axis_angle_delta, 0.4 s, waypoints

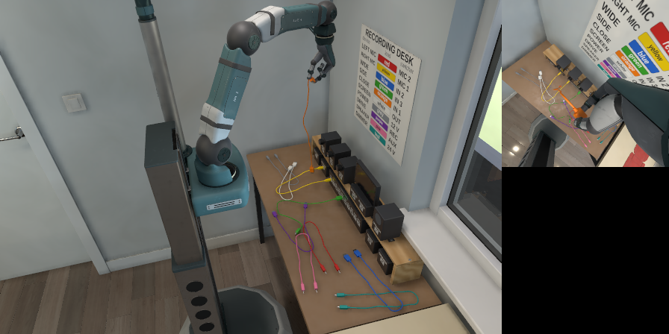R 478 265 615, -60 -3 -80, 80 4 -60, 6, tips 15 32 124, 16 62 125, 7 45 62. Base. Camera 39 -998 1219, 10 79 -60, 98 -20 -9

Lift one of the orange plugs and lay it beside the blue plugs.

position: 2.2 -1.8 -4.0; rotation: 0.00 -0.03 -1.00 8.6; gripper: 0.0; thumb: 0.1 0.8 -0.2; index: 0.1 -0.9 -0.2; middle: 0.0 0.0 0.0
base: -0.1 0.0 0.0
